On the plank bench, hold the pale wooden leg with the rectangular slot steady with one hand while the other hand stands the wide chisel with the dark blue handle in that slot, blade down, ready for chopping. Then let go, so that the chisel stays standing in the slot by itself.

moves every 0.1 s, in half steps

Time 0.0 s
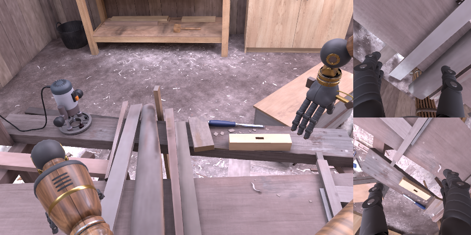C540 R599661425500600500419500442126t500425645i523574647m500574647r477574647e653553380 L415686372500600500582500558126t500576645i523426647m500426647r477426647e464637302

Rt500501500i500499500m500499500r500499500 Lt500499500i500501500m500501500r500501500
R494492508503500503500t500509500i500491500m500491500r500491500 L503496501503502501500t500491500i500509500m500509500r500509500
R485482524508502510500t500512500i500488500m500488500r500488500 L505490502506502500500t500488500i500512500m500512500r500512500
R478470541511504519500t500511499i500489499m500489499r500489499 L511480507513504500500t500489500i500511500m500511500r500511500
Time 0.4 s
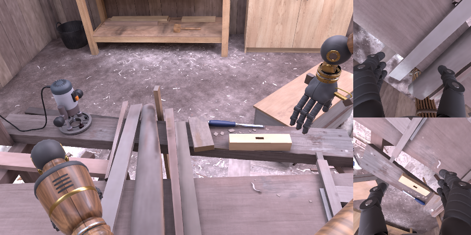C540 R597659429495600504418498443112t500434646i523563647m500563647r477563647e653553380 L415685373500600503582498557112t500566645i523436647m500436647r477436647e465638301

R472464552514506527500t500508499i500490499m500490499r500490499 L514468510520508502500t500491500i500511500m500511500r500511500
R470464555515510531500t500507500i500489500m500489500r500489500 L522456514527512503500t500493500i500511500m500511500r500511500
R473468550514510533500t500506500i500488500m500488500r500488500 L525448517530516502500t500494500i500511500m500511500r500511500
R478474546512510534500t500507500i500488500m500488500r500488500 L527446518532516501500t500494500i500511500m500511500r500511500
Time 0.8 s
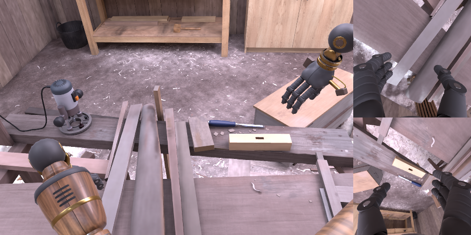C540 R590651441472595515417484447090t500442645i523550647m500550647r477550647e659557377 L420675376499597524588489547092t500558646i523449647m500449647r477449647e467644297

R481478543509512533500t500507500i500488500m500488500r500488500 L526446519533516503500t500493499i500511500m500511500r500511500
R484482539509514533500t500508499i500488500m500488500r500488500 L526448519533516503500t500492499i500511500m500511500r500511500
R485486537507514533500t500509499i500488500m500488500r500488500 L524448519533514503500t500491500i500511500m500511500r500511500
R488492532507514533500t500510500i500490500m500490500r500490500 L526448519533514503500t500490500i500505500m500505500r500505500
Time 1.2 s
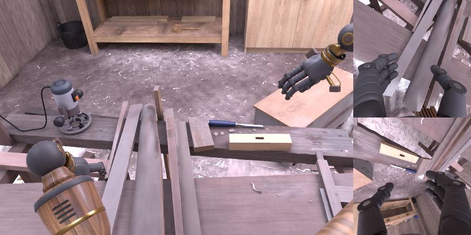C540 R586647449452584524418466455068t500450645i523536647m500536647r477536647e665566374 L426663381500588548593482533071t500550645i523462647m500462647r477462647e470650292

R490494531507514533500t500511500i500495500m500495500r500495500 L526446519535516503500t500490500i500505500m500505500r500505500
R489496529506514534500t500511500i500496500m500496500r500496500 L526446519534516501500t500490500i500504500m500504500r500504500
R491498529505516532500t500511500i500498500m500498500r500498500e517572483 L524446519534516501500t500491500i500504500m500504500r500504500
R490504527503516533500t500502500i500498500m500498500r500498500e516580480 L524450519535516503500t500498499
